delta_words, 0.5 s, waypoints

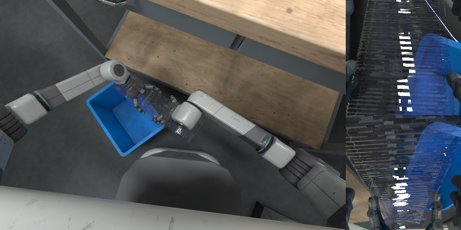R -79 716 133, -43 86 27, -58 -4 -81, 126, tips 0 -73 147, 12 70 148, -12 70 148. L -151 748 181, 46 82 -33, -58 0 -81, 114, tips 0 65 146, 12 -65 147, -12 -68 147. Camera 1096, -5 99 15, 100 5 0

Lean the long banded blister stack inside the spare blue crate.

R right 69 up 27 near 24 tipaway 0 open 1t500499499i500504499m500504499 L left 67 up 16 away 20 cw 4 close 15t500471502i500525503m500518504
